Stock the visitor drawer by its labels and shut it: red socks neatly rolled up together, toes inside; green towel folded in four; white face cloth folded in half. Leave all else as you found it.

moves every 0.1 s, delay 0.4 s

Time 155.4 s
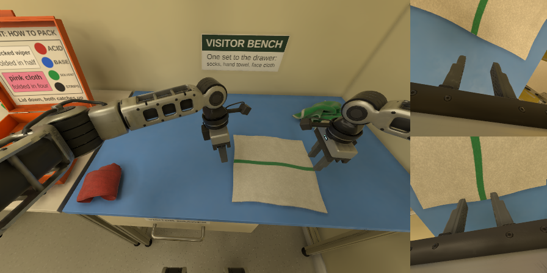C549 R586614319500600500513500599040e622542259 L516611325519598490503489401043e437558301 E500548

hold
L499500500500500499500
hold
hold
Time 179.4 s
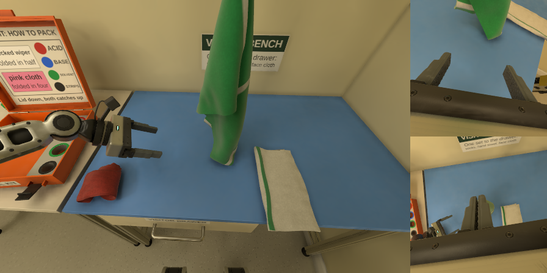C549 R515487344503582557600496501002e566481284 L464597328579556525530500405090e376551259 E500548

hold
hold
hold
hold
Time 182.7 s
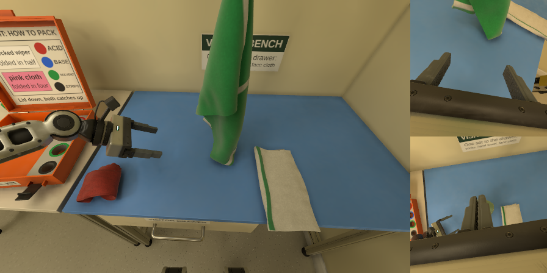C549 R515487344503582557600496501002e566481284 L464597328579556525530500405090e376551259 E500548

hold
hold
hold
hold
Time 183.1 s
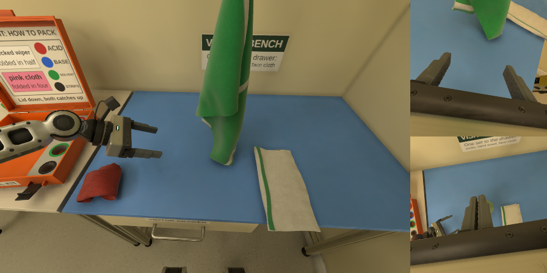C549 R515487344503582557600496501002e566481284 L464597328579556525530500405090e376551259 E500548

L513503516500506500491
L525505532500513501481
L532506540500516501500
L531506539500515501491e544513551
L530505538500515501500
R500500499 L529505538501515501492
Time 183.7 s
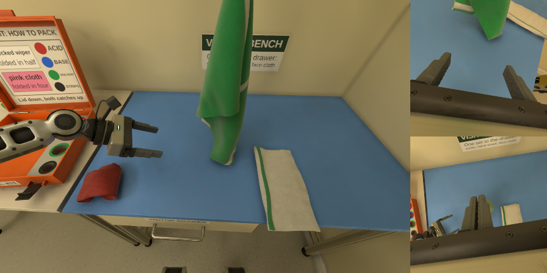C549 R515487344503582557600496501002e566481284 L466598330580556523528500404084e378553262 E500548

L528506534500513501500
L526505529500511501500
L525504521500508501500
L526505513501505500500
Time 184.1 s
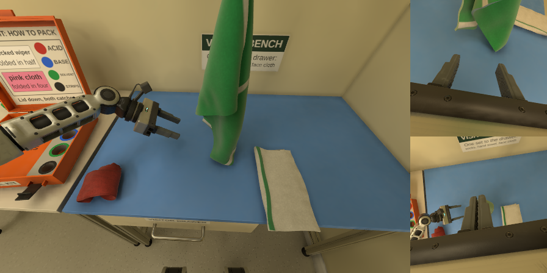C549 R515487344503582557600495501002e566481284 L479600347582556503504500400062e397559283 E500548

L527505506501502500500
L526504500500501501481
L519503499
L509502499500499500482
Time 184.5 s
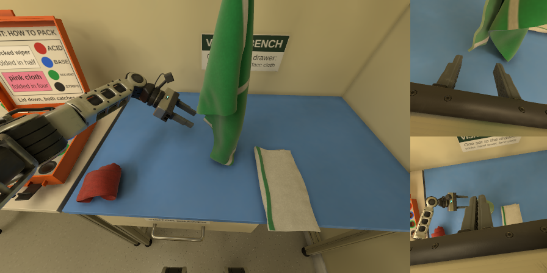C549 R515487344503582557600496501002e566481284 L491602358581557488486500401054e422559298 E500548

hold
L500500500500500500491
L502500500500500500491
L502500500500500500495
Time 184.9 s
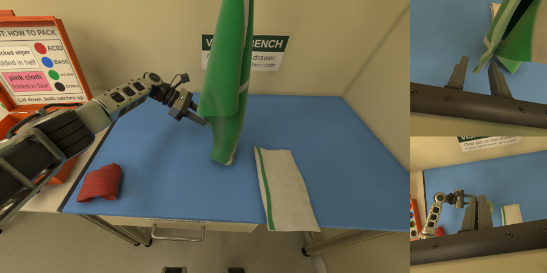C549 R515487344503582557600496501002e566481284 L502603359581557486483500401020e432559300 E500548

L501500500
L501500500
hold
hold
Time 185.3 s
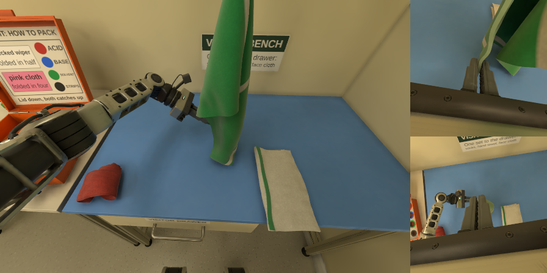C549 R515487344503582557600496501002e566481284 L502604359581557487484500401005e432559300 E500548

hold
hold
hold
hold
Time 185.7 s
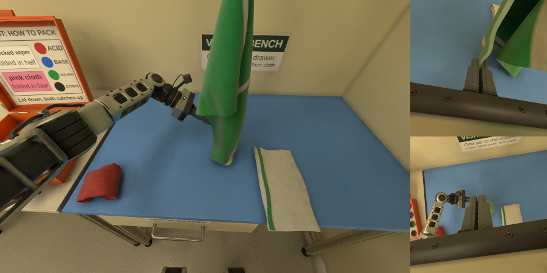C549 R515487344503582557600496501002e566481284 L503604359581557487484500401003e433559300 E500548

R504510497497493497500 L490494501501499504500
R508520494494487494500e517507503 L480489503501498509500e480485502
R510525493493484493500e520510503 L475486505501498511500e479480502
R509525492493484494500 L476485504500498510500
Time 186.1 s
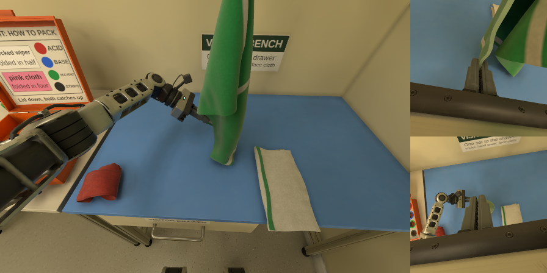C549 R515487344503582557600496501002e566481284 L503604359581557487484500401003e433559300 E500548

R509525492492484494500 L475485503500498510500
R509524493492484494500 L474484502500498510500
R509524493493484494500 L473483500501498511500
R509524493493484494500 L471481497500498511500
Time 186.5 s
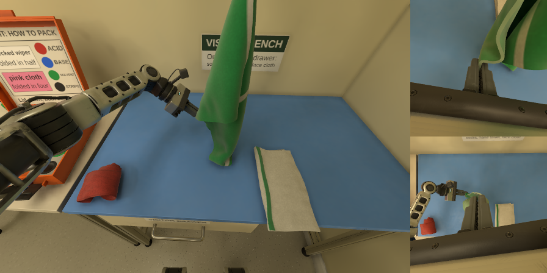C549 R518495342500586551597488520002e574486285 L495599361574566490487500401003e424553301 E500548

R509524492493483495500 L470478494500497510500
R508524492494483496500 L468476492500497510500e475478492
R509524492494484497500 L466474488501498510500e474477491
R509523492494484498500 L465471485500498510500e474477488
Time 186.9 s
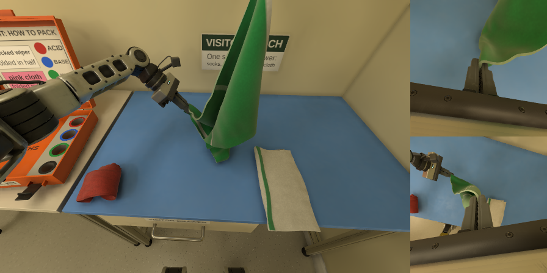C549 R522504339497591542590484541002e579490287 L485593361565576492490499401003e419547300 E500548

R509523493494483498500 L464470482500498510500e473479484
R508524493494483498500 L463468480500498510500e474479482
R508524493495483499500 L462467479500498510500e476479482
R509523492495483499500 L461467479500498510500e478481481
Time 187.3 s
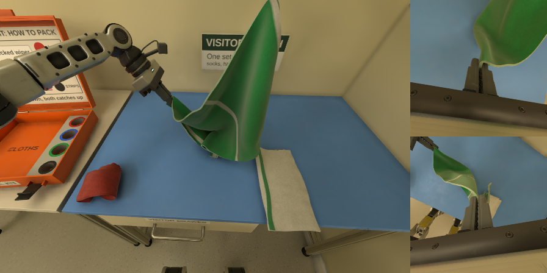C549 R526516336493595531574484565002e587498288 L470582357551586496494499400003e405536295 E500548

R509523492494483499500 L461467479500498510500e481482482
R509523492494483499500 L461466479500498510500e482481480
R509523493495483499500 L461466479500498510500
R509523492495483499500 L461466478500498510500
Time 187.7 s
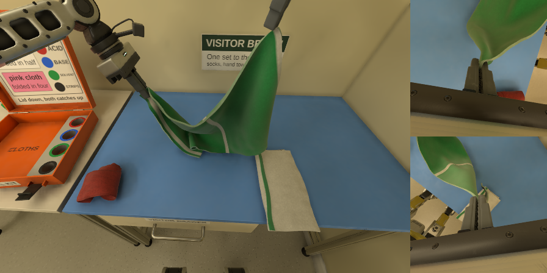C549 R529525333489597522558488581002e591504288 L456570350540592498497499400003e397530290 E500548

R509524492495483499500e509512498 L461466479500497510500
R509522493495484499500 L464468480500498509500
R506513496497490499500 L478480487500499506500
R502505498 L492493496
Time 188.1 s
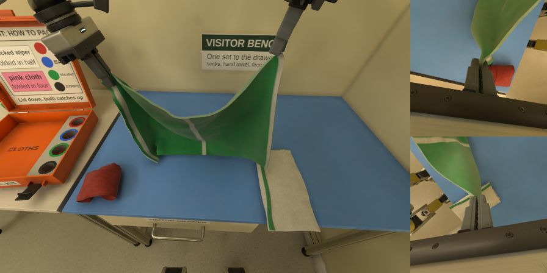C549 R533536329486598510532495595002e597512288 L437554340524597500500500400003e387521279 E500548

hold
hold
hold
hold
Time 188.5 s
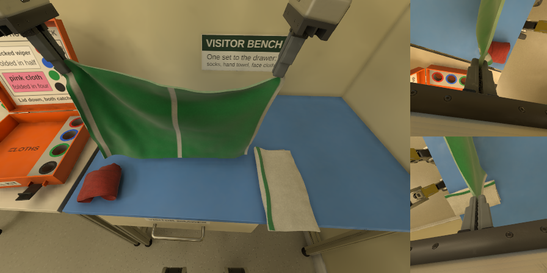C549 R536544327486599502514500599002e599515287 L425544333514599501503501400003e384518275 E500548

hold
hold
L500500500500499500500
hold
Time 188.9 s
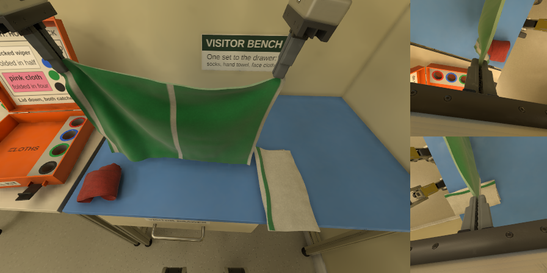C549 R536544327486599502514500599002e599515287 L425544333514599501503500400003e384518275 E500548

hold
hold
hold
hold
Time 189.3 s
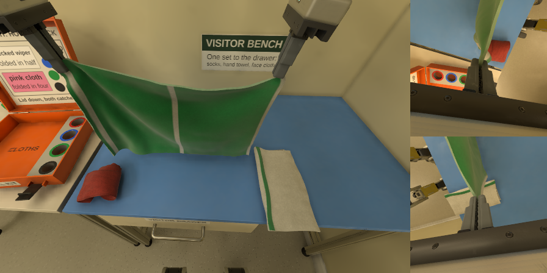C549 R536544327486599502515500599002e599515287 L425544333514599501503500400003e384518275 E500548

hold
hold
hold
hold
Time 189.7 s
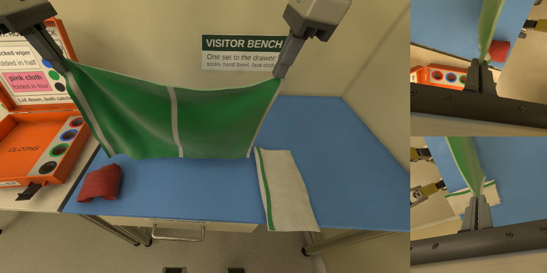C549 R536544327486599502515500599002e599515287 L425544333514599501503500400003e384518275 E500548

hold
hold
hold
hold
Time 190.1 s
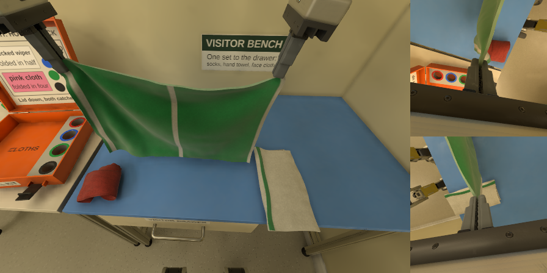C549 R536544327486599502515500599002e599515287 L425544333514599501503500400003e384518275 E500548

hold
hold
hold
hold
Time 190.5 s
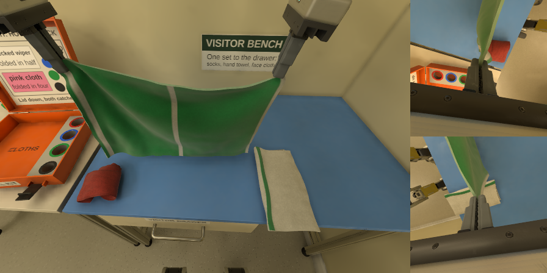C549 R536544327486599502515500599002e599515287 L425544333514599501503500400003e384518275 E500548

hold
hold
hold
hold
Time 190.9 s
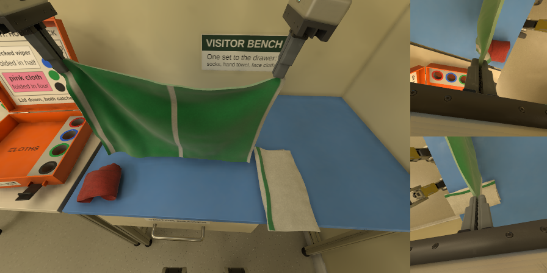C549 R536544327486599502515500599002e599515287 L425544333514599501503500400003e384518275 E500548

hold
hold
hold
hold
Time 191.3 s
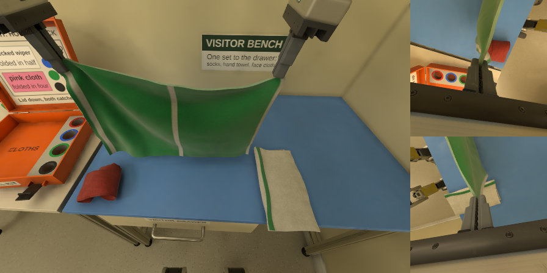C549 R536544327486599502515500599002e599515287 L425544333514599501503500400003e384518275 E500548

hold
hold
hold
hold
